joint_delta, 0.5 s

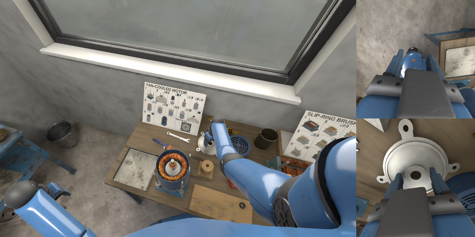R joints 14 25 47 0 -72 -29, 545 -334 32, 0 0 -100, 25 -97 0, 67. L joints 42 -6 122 0 -107 0, 333 443 224, 13 12 -98, 67 -75 0, 58. Torso joints 835. Base. Head -13 53. Camera 103 -16 953, 59 -13 -80, -22 -98 0

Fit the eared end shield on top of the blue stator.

R500509473500518500500 L499500500500500501500 B500500500 E501500
